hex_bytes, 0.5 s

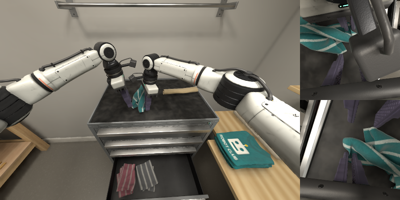R -16 404 418, -9 100 -2, -29 -1 96, 10. L -110 350 402, 20 98 6, 26 1 -96, 36. Base. Head -3 40. Camera 1378, 0 64 77, 100 0 0

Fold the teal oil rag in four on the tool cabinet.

80783B7FF8048077FFFFF800800800800800800B7F800800800800800
